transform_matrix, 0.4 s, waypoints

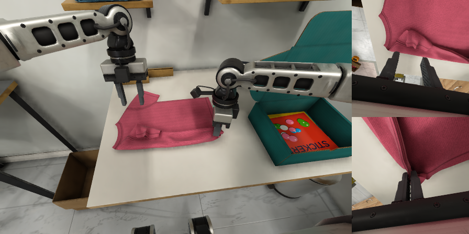R 384 -187 824, -15 0 -99, 93 -34 -14, 4. L 468 74 922, -26 0 -97, -10 -99 2, 44. Base. Head -8 50. Camera 116 -11 1246, 64 -9 -77, -14 -99 0
right matrix: 0.337 0.930 -0.148 0.384 0.940 -0.340 0.005 -0.187 -0.046 -0.141 -0.989 0.824; gripper: 0.004
left matrix: 0.961 -0.098 -0.257 0.468 -0.100 -0.995 0.004 0.074 -0.256 0.022 -0.966 0.922; gripper: 0.044
base: 0.000 0.000 0.000
head: -0.139 0.874

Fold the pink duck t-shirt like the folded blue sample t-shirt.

right matrix: 0.373 0.911 -0.174 0.387 0.925 -0.379 -0.001 -0.187 -0.067 -0.160 -0.985 0.822; gripper: 0.002
